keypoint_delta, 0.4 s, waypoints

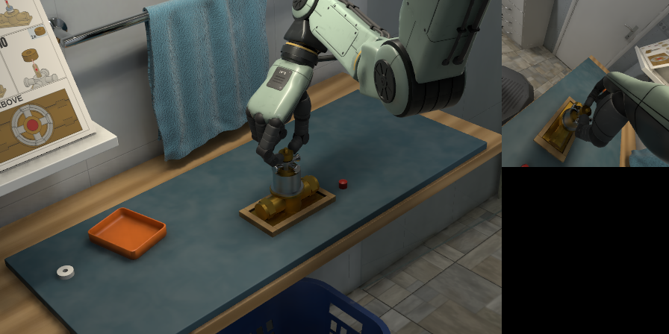R 20 692 1132, 0 100 0, -67 0 -75, 11, tips 22 35 128, 24 76 131, 8 54 76, -13 51 67. Camera 814, -3 53 85, 100 6 0

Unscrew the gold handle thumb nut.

R500500500518500497484500506t500492500i499508500m500499506r500498505
